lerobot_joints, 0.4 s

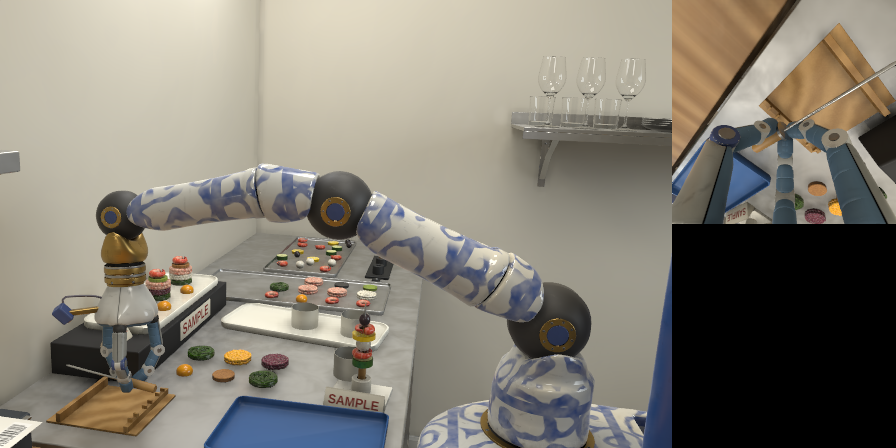R joints -5 58 -2 45 7 81 79, 670 63 70, -7 9 -99, 23 -97 -10, 8, tips 0 -16 146, 8 7 145, -8 7 144. Torso joints 505. Base. Camera 221 859 498, 17 -97 -20, -98 -18 4
{"j1.pos": -4.5, "j2.pos": 57.6, "j3.pos": -2.3, "j4.pos": 45.0, "j5.pos": 7.4, "j6.pos": 81.0, "j7.pos": 78.5, "grip.pos": 6, "thumb_x.pos": 0.0, "thumb_y.pos": -15.5, "thumb_z.pos": 146.3, "index_x.pos": 7.9, "index_y.pos": 7.0, "index_z.pos": 145.4, "middle_x.pos": -8.4, "middle_y.pos": 6.6, "middle_z.pos": 144.4, "t1.pos": 505.5, "forward.pos": 0.0, "left.pos": 0.0, "turn_left.pos": 0.0}

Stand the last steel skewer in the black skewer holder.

{"j1.pos": -2.5, "j2.pos": 37.5, "j3.pos": -6.4, "j4.pos": 75.5, "j5.pos": 4.5, "j6.pos": 61.2, "j7.pos": 76.4, "grip.pos": 0, "thumb_x.pos": 0.0, "thumb_y.pos": -1.7, "thumb_z.pos": 139.7, "index_x.pos": -2.1, "index_y.pos": -5.0, "index_z.pos": 137.3, "middle_x.pos": -0.4, "middle_y.pos": -3.5, "middle_z.pos": 137.4, "t1.pos": 505.4, "forward.pos": 0.1, "left.pos": 0.1, "turn_left.pos": 0.0}
